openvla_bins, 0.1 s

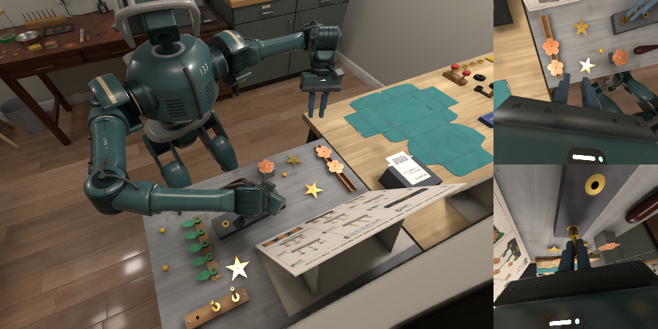R 77 94 724, 36 6 93, -84 -42 35, 7. L 219 -162 749, 2 85 53, -100 0 3, 22. Base. Camera 694, -2 -61 -79

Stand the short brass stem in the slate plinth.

128 128 128 127 128 128 51 128 128 128 128 128 128 52 128 128 128
